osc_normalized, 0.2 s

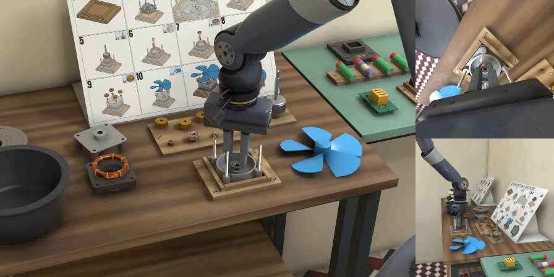R 501 -46 44, 0 0 -100, 92 40 0, 15. Base. Camera -61 797 772, 49 -66 -56, -80 -60 1

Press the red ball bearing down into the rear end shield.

[-0.003, 0.004, 0.001, 0.000, 0.000, 0.000, 0.74, 0.000, 0.000, 0.000]
